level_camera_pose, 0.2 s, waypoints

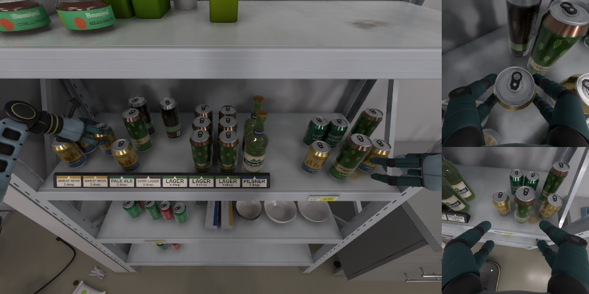R 403 348 281, -9 71 70, 99 0 14, 75, tips 19 -46 131, 19 46 131, -19 46 131, -19 -45 131. L -421 453 518, 41 72 56, 81 0 -59, 53, tips 19 33 131, 19 -35 131, -19 -35 131, -19 34 131. Base. Head 0 45. Camera 556, 0 71 70, 100 0 0
R601587320491571570599500514075t500500500i500500500m500500500r500500500 L395613379541572556581500441053t500500500i500500500m500500500r500500500 B500500500 E500500

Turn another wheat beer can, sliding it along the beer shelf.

Ri500499500 L395613381533571562588500453038t500485497i500525494m500526494r500476493
